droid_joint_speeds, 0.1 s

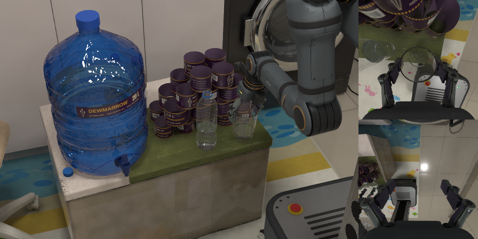R joints 56 0 59 0 -115 0, 641 -217 800, 0 0 -100, 0 -100 0, 106. L joints -23 -3 107 -5 -69 10, 360 216 494, 25 5 -97, 18 -98 0, 78. Torso joints 538. Camera -890 767 1581, 75 -20 -63, -27 -96 -2

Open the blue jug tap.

[0.00, 0.00, 0.00, 0.00, 0.00, 0.00, 0.00, -0.62, 0.30, 0.46, 0.23, 0.15, 0.14, 0.36, 0.000]
